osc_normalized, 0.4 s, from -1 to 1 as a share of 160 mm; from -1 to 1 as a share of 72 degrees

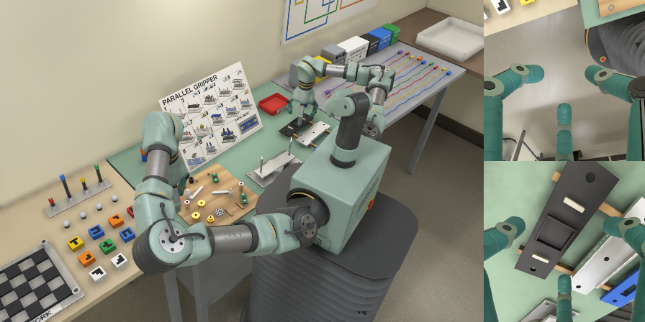R 392 -519 59, 0 1 -100, -99 11 0, 90, tips 0 -53 147, 46 26 147, -45 26 147. L 354 320 298, 0 0 -100, 0 -100 0, 50, tips 0 33 147, 29 -16 147, -29 -16 146. Base. Camera -211 844 1130, 41 -62 -67, -82 -57 3

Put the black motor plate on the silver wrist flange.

[-0.007, 0.017, -0.041, -0.006, -0.001, 0.000, -0.28, 0.000, 0.000, 0.000, 0.000, 0.000, 0.000, 0.000, 0.000, 0.000, 0.000, 0.000, 0.000, 0.000, 0.000, 0.000, 0.29, 0.000, 0.000, 0.000, 0.000, 0.000, 0.000, 0.000, 0.000, 0.000, 0.000, 0.000, 0.000]
